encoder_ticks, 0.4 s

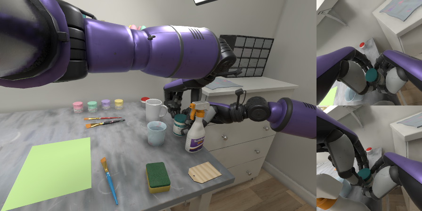R joints 40 42 -52 105 42 -32 80, 807 -101 42, 9 82 -56, 99 -11 0, 34, tips 27 41 217, 27 125 219, 11 79 109, -18 74 98, -39 73 89. L joints 88 4 -91 86 46 -91 92, 807 -92 96, 0 3 -100, -99 -17 -1, 57, tips 26 -40 217, 42 -125 219, 11 -123 219, -17 -71 106, -37 -70 96. Torso joints 404. Camera 235 287 435, 84 -37 -39, -38 -92 6
2503,2527,1456,3243,2523,1685,2957,34,27,41,217,27,125,219,11,79,109,-18,74,98,-39,73,89,3046,2092,1011,3023,2566,1018,3093,57,26,-40,217,42,-125,219,11,-123,219,-17,-71,106,-37,-70,96,404

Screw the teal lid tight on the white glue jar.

2503,2528,1455,3244,2524,1685,2956,19,29,76,208,31,91,210,11,79,109,-17,74,98,-38,73,89,3038,2186,1023,3080,2604,1229,2802,43,29,-73,209,40,-106,215,10,-108,214,-18,-72,99,-38,-72,89,404
